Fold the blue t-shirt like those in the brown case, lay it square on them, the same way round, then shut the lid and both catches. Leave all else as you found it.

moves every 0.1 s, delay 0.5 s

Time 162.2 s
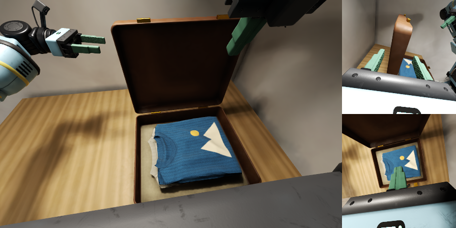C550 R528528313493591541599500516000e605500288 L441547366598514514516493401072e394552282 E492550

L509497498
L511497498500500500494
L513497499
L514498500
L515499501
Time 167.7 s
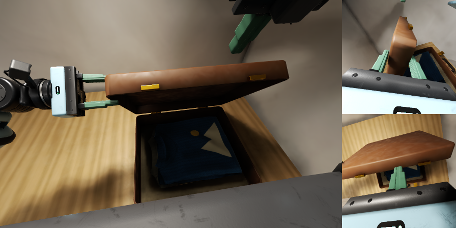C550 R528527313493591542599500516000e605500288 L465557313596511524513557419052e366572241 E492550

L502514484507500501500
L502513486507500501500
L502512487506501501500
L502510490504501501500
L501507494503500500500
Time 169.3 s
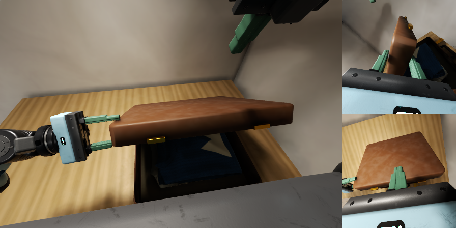C550 R528527313493591542599500516000e605500288 L468571295596509526510577438052e363578224 E492550

L501515489507500501500
L501516489507500501500
L501516490506500501500
L501516490506500501500
L501517490506501501500
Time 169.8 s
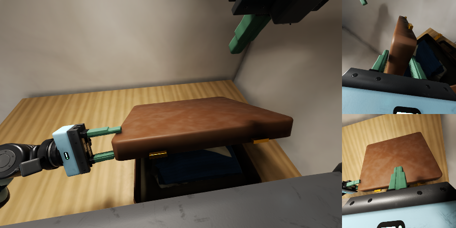C550 R528528313493591542599500516000e605500288 L468578289596508527509584446052e363579218 E492550

L501517491506501501500
L501517491507500501500
L501517492507500501500
L501517492506500501500
L501518492506500501500
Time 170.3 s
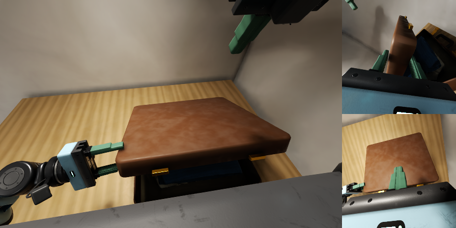C550 R528528313493591542599500516000e605500288 L469587284596506529507590457053e365584210 E492550

L501518493506500501500
L501517493506500501500
L501518494506500501500e508509490
L501518494506501500500e509510490
L501518495507501500500
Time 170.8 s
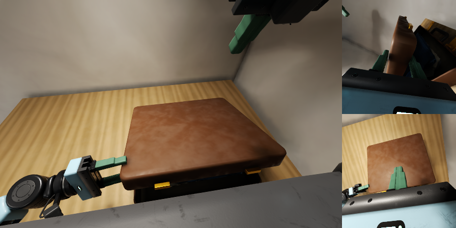C550 R528528313493591542599500516000e605500288 L470597279596505529505595469053e369590202 E492550

L501518495507500501500
L500518496506500501500
L500517496506500501500
L499516497505500501500
L499512498504500501500
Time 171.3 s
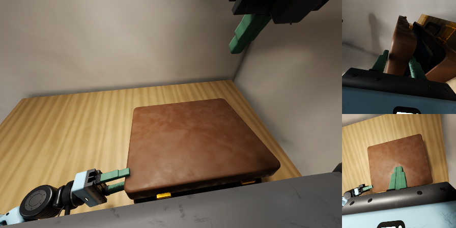C550 R528527313493591542599500516000e605500287 L470607276596502529503598481053e375596196 E492550

L499508499503500500500
L499504499
hold
hold
hold
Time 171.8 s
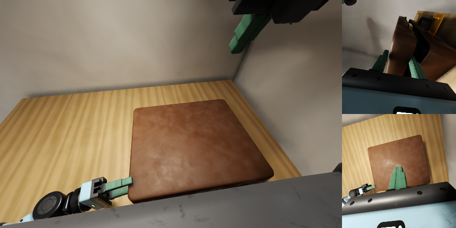C550 R528527313493591542599500516000e605500288 L470616274596501529501600492053e381601192 E492550

L499500500
L498502499501500501500
L496503499
L495503499501500500500
L494502499
L493501498
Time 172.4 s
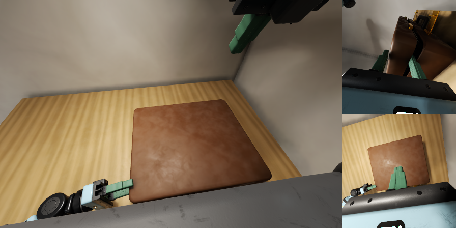C550 R528528313493591542599500516000e605500288 L470618273596500529501600494053e382601191 E492550

L491501498
L490501498
L490501499
L491501499
L492501498
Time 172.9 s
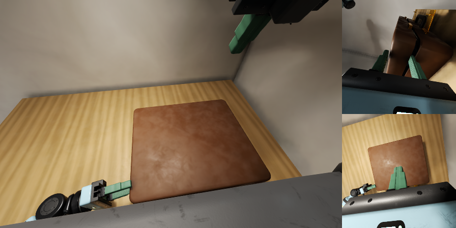C550 R528528313493591542599500516000e605500287 L468619273596500530501600496052e382601190 E492550

L493500498
L493500499501500500500
L494500499
L495500499
L497500500
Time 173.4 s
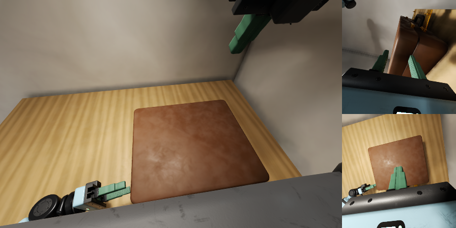C550 R528528313493591542599500516000e605500288 L463620272596501530501600495052e381599188 E492550

hold
hold
R500496499e498503505 L500497501
R500487498501500500500e494509514 L500488501501500500500e511500494
R500478497e490508518 L499479502e520499489
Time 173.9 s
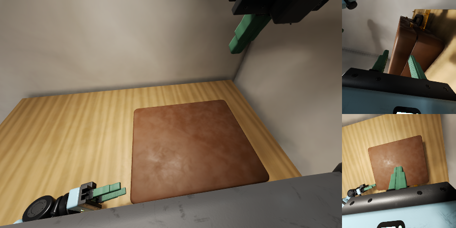C550 R528528313493591542599500516000e605500288 L461620271596500529501600496052e380598187 E492550

R501473497501500500500e488503514 L500474501501500501500e521495489
R500472499501500500500e488499509 L500474500e519492491
R500478500e489499504 L500478499500500500500e517492493
R499486502499500500500e492500501 L500484499e517493494
R499497505498500500500e495503498 L501494498498500499500e517495494
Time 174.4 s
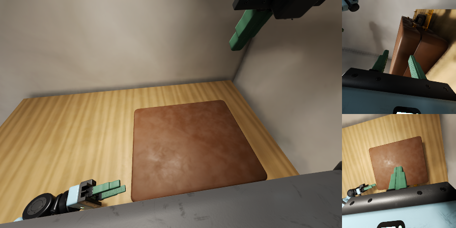C550 R528526315493590543599500516000e602506295 L460618275596500530501600498052e384602187 E492550

R500504505e497505499 L501502498e512499496
R500505503499500500500 Le505501498
hold
hold
hold
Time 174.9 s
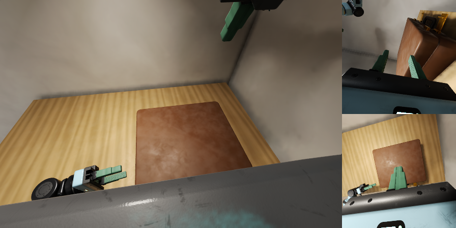C550 R526529327493590542599500516000e596519309 L458621287595500530501600498052e391611196 E492550

B499501500
B496506500
B491513501
L498499499500500500500 B486519501
B481525501
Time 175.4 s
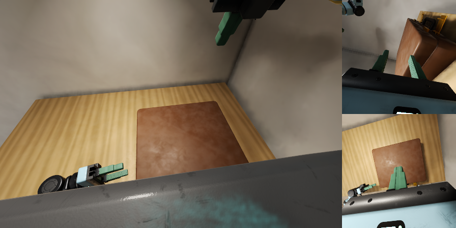C550 R526531329493591541599500516000e595521310 L458623287596500530501600496052e393612196 E492550

B478529502
B476532502
B475534502
B475533502
B477531502
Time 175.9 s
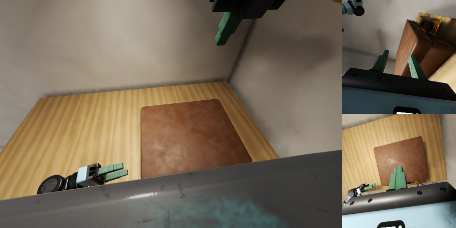C550 R526531329493591541599500516000e595521310 L458622287596500530501600496052e392612196 E492550

B479528502
B482524501
B487518501
B492512501
hold
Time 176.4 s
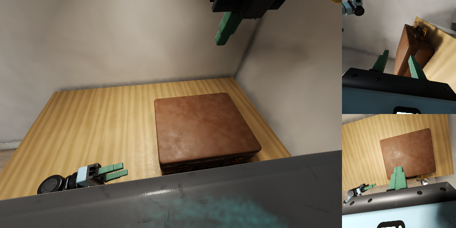C550 R526530329493591542599500516000e596521310 L458622288596500530501600496052e393612196 E492550

hold
hold
hold
L499500499
hold
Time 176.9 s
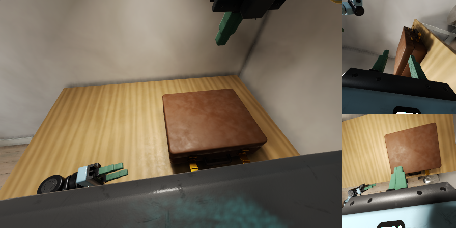C550 R526530329493591542599500516000e596521310 L458622288596500530501600496052e393612197 E492550

hold
hold
R506506501e510500495 L502498501500500501500
R513513501e521500489 L503496503500500502496
R522520502499500500500e531501483 L506493505499499503500
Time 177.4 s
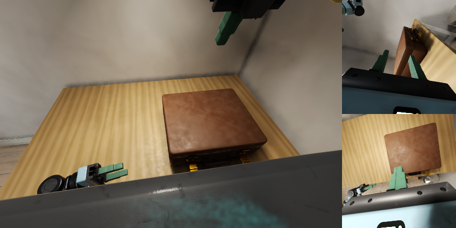C550 R526530329493591542599500516000e595521310 L458622287596500530501600496052e392612196 E492550

R528527503e536504478 L509492506499499504496
R532531504499500500500e538506474 L510491507499499504500
R533532504499500500500e536512474 L510490509499500505497
R532534504498500500500 L512492508499500505500
R531533503 L512491509499499505496
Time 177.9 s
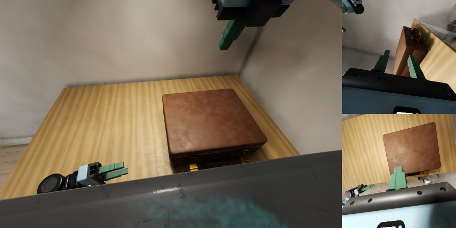C550 R531536330493591541599500516000e604521306 L459621289595503530498600496048e391611197 E492550

R530534503499500499500 L513493509499499505500
R528533502499501499500 L514493509499499505497
R526533502498501500500 L514493509499499504500
R526534502 L514494510499499504496
R524534502499500500500 L515495510499499505500
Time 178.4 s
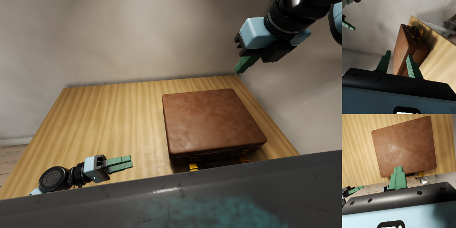C550 R548554332493592539599501516000e622530293 L465616293594512531489599494037e388610204 E492550

R522533501 L516495510499499505497
R521533500499500499500 L516496510499499505500
R519533500 L516497510499500505496
R517533500499500500500 L516498510499500505500
R515533500498500500500 L517499510499499505496
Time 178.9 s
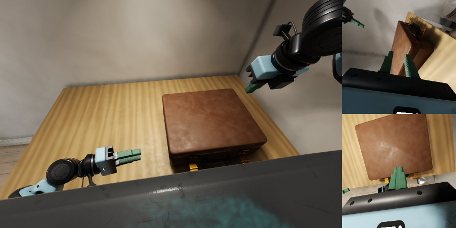C550 R563572334494593537599501515000e633540280 L473613298592521532480598491030e387611213 E492550

R513533500 L517500510498499506500
R512533498501501500500 L518501510498499506497
R511532494504501501500 L518502511497498507500
R510532489506500501500 L519503511496497508497
R510533483507500501500 L520503511496497509500
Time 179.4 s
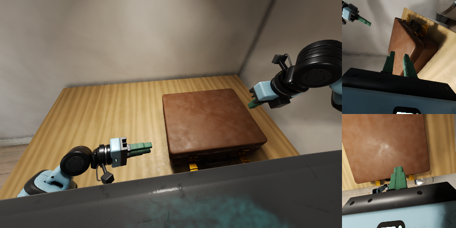C550 R573591334495594535599500515000e638545271 L482611304589530533471595489019e391614225 E492550

R511533478507500501500 L520503512496497509497
R512533473507500501500 L521503513496497509500
R511533470507500501500 L522504512496496510500
R510532469507500502500e505497470 L523504512497496510500
R510531469507500502500 L524504512496497509490
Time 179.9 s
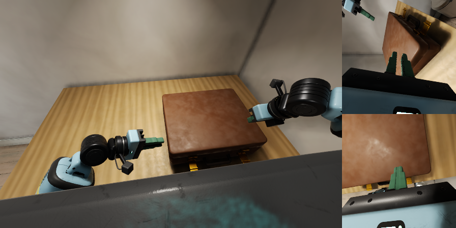C550 R579609329494591541599500515000e642547260 L493613310583545534459589482013e400617238 E492550

R508529472508500501500 L524504512496497509500
R507527475507500500500 L522504511496497509500
R503516486504499501500 L514503507e507490521
R501505496 Le486485519
R500500500 Le476481518
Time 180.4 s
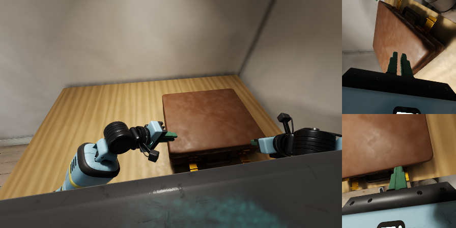C550 R585627313492584553599501514000e645545244 L505615317572561534446579473000e415618253 E492550

Le477480518
Le479479518
R501501500 L501500501500500500500e483478518
R502508496504501500500 L508501504499499503500e500482519
R502519490509501501500 L518504508497498506500e521489520
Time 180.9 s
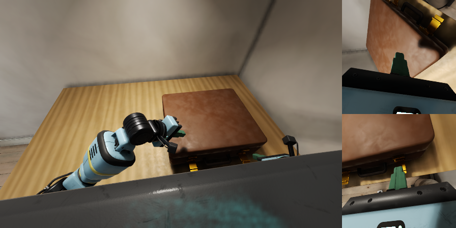C550 R587634306491581558599501515000e645545241 L511616320565568534440574468000e416611264 E492550

R502523488512500501500 L524506509496498507500
R502521489513500502500 L524507509496498507500
R501519491515500502500 L523508510496498507500
R500519491516500502500 L524510510496497507500
R499519491517500503500e490532531 L526512510496497507500
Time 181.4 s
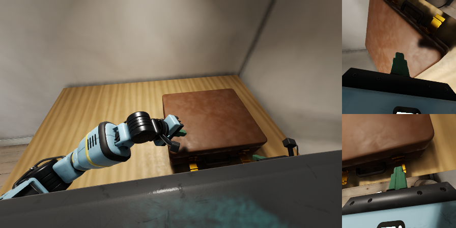C550 R588638304491577563599500514000e645547243 L515617322562571534438570466000e414602275 E492550

R499519492517500503500e488538524 L527513510496498507500
R498518492516500503500e486540518 L527513509496498507500
R497514495515500503500e486537511 L525513508496498506500
R498511496513500502500e488531505 L521511507497498505500
R498509497510500501500e490524501 L516509505498498504500
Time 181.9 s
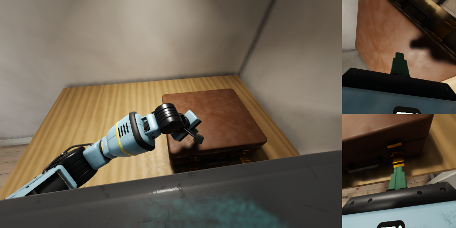C550 R588649299488556582599499515000e642558257 L528622327550581530431559458000e432598282 E492550

R499505499506500501500 L510504503499499503500
R500502500 L504501501
hold
R500500500
hold
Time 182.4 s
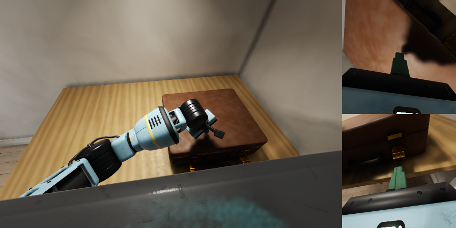C550 R587657296486533593599500515000e635576262 L541628332540588526427548452000e449593285 E492550

L500501500
L500502500
L500503500
L500504500
L500506500
L500507500
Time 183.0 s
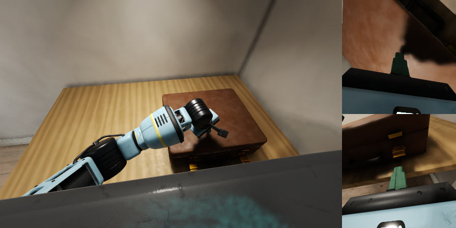C550 R587658296485531594599500515000e634577263 L542629332539588526426547451000e451593286 E492550

L499506500
L499506500
L500507500
L500507500
L500509500
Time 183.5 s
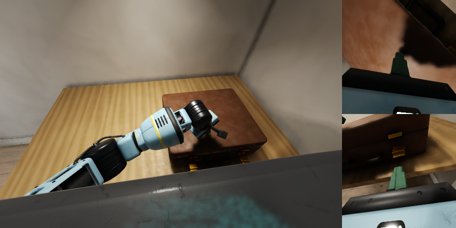C550 R587658296485531594599500515000e635577263 L542631332539588526426547451000e451594285 E492550

L500510500
hold
hold
R501500503
R501500505e502499497
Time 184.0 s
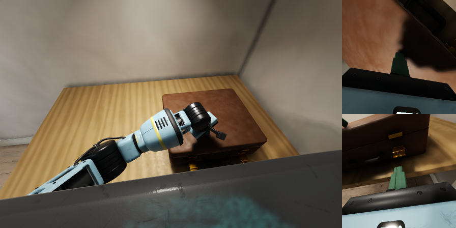C550 R587658296485531594599500515000e635577263 L542633333540588526426547452000e451594285 E492550

R501501507e502500496
R501502508e501500497
R500501510
R500501510
R500501511
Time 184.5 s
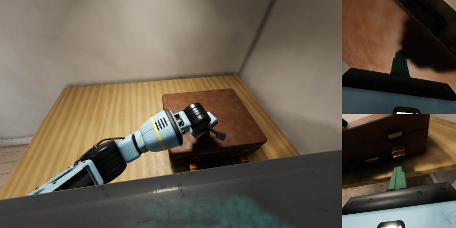C550 R587658297486531594599500515000e635577262 L542633332540588526426548452000e451594284 E492550

R499500512
R499500512
R499501512
R499501511
R499500509
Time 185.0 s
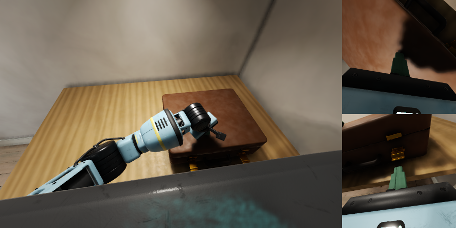C550 R587658301486531594599500515000e635577262 L542633332540588526426548452000e451595284 E492550

R500497505
R501494502
R501491500
R500490500
R500490502
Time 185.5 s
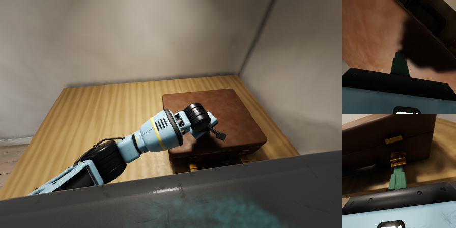C550 R586658307485531594599500515000e635577264 L542633332540588526426548452000e451595284 E492550

R500490503
R501491504
R500491504
R500491506
R500492507
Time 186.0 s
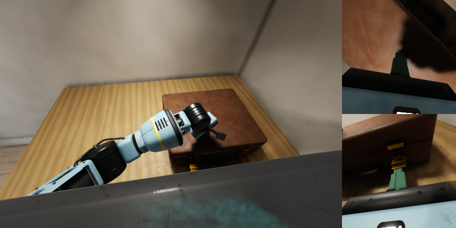C550 R586654307485531594599500515000e637573262 L542633332540588526426548452000e451595284 E492550

R499493507
R499494507
R500495508
R500496508
R500497507
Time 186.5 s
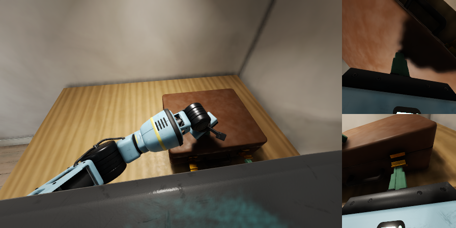C550 R586649310486531594599500515000e638569261 L542633332540588526426548452000e451595284 E492550

R500498505
hold
hold
hold
hold
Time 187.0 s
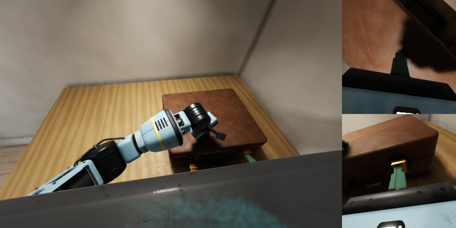C550 R586646313486531594599500515000e639567261 L542633332540588526426548452000e451595284 E492550

hold
R501501501
hold
R500501501
R500501501
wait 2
R500500502
R500500504
R500500505
R500500505
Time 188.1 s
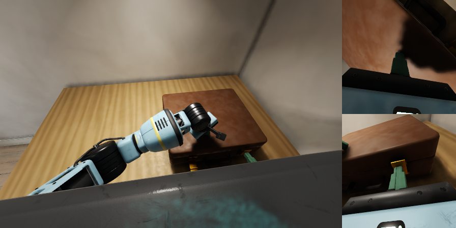C550 R586646314486531594599500515000e639567261 L542633332540588526426548452000e451595284 E492550

R500499507
R500498508
R499498508
hold
R499499508
hold
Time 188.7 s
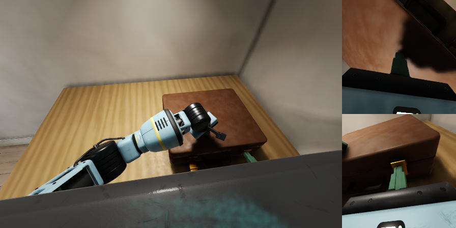C550 R586646315486532594599500515000e639567261 L542633333540588527426548452000e451595285 E492550

hold
R499499509
R499499510
R499498511
hold
R499498512
R499498513
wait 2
R499498509
R499499505
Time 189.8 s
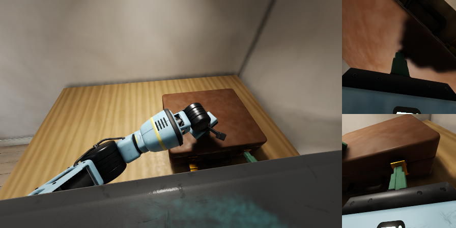C550 R585646315486532594599500515000e639566262 L542633333540588527426548452000e451595285 E492550

R500499502
R500499500
R501499499
R501500497
hold
R501499499
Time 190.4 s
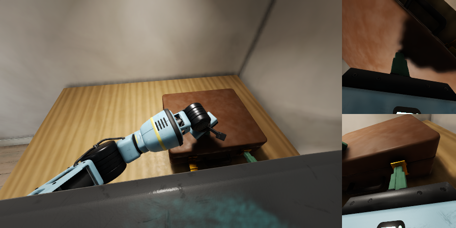C550 R586646314486532594599500515000e639567261 L542633332540588526426548452000e451595285 E492550

R501496500
R500495501
R500496501
hold
hold
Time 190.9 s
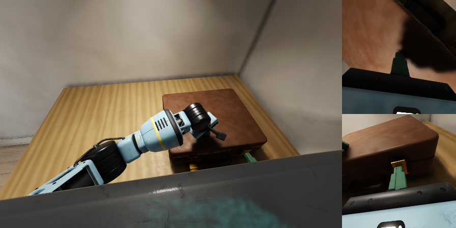C550 R586645313486531594599500515000e639566261 L542633332540588526426548452000e451595284 E492550

hold
R500501503 L500510500
R500501504 L500511500
R500500504 L500512500
R500500504
L500512500
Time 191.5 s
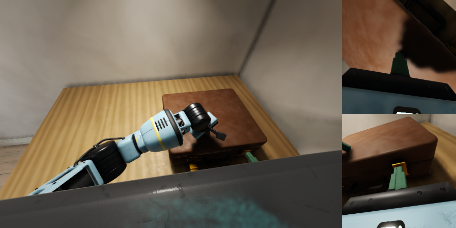C550 R586643313486531594599500515000e640565260 L542633332540588526426548452000e451595284 E492550

hold
hold
R501500504
R500500505
R500500507
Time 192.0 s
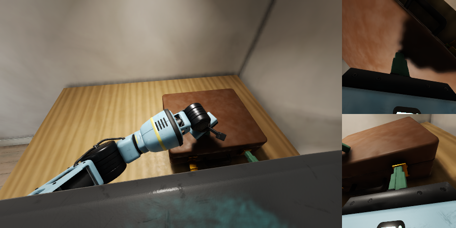C550 R586643314486531594599500515000e640565260 L542633333540588527426548452000e451595285 E492550

R499500508
R499499509
R499499511
R499498512
R499498514
R499499514
R499499514
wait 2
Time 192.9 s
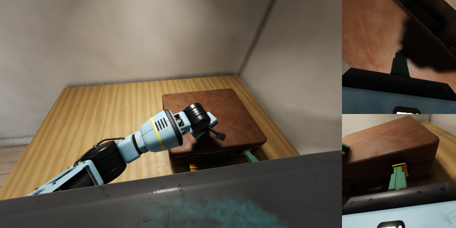C550 R585644315486532594599500515000e640565261 L542633333540588527426548452000e451595285 E492550

R499498512
R499498509
R500500505
R501501500
R501501495
R502502489
R502503487
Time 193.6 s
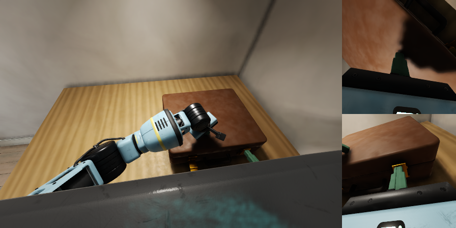C550 R585643316486532594599500515000e640565261 L542633333540588527426548452000e451595285 E492550

R502503488e499502502
R500504488
R499504489
R498505489
R498505490
